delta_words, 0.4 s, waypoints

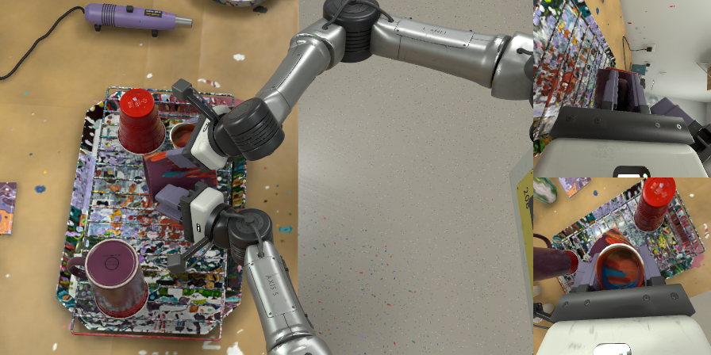R -50 1056 591, -62 74 24, 35 0 94, 49. L -76 1117 514, -82 29 50, -9 -92 39, 16. Camera 1275, 7 89 45, 100 -8 0

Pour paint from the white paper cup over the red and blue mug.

R left 11 up 2 near 16 cw 1 close 2 L up 1 tipaway 1 close 15
